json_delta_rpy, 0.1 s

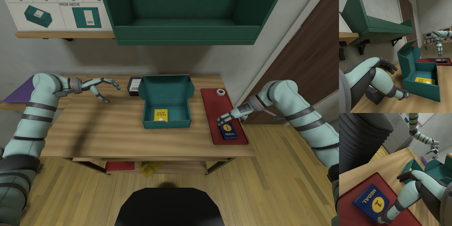R 445 -281 868, 3 0 -100, -9 100 0, 81, tips 13 -17 100, 17 95 101, 3 96 102. L 538 255 959, -14 -66 -73, -74 57 -37, 59, tips 13 -4 105, 18 -75 105, 3 -75 105. Base. Head 0 43. Camera 167 0 1313, 60 0 -80, 0 -100 0

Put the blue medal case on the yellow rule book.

{"right": {"position": {"x": -0.5, "y": -2.1, "z": -2.6}, "rotation": {"roll": 0.0, "pitch": 0.5, "yaw": -0.3}}}
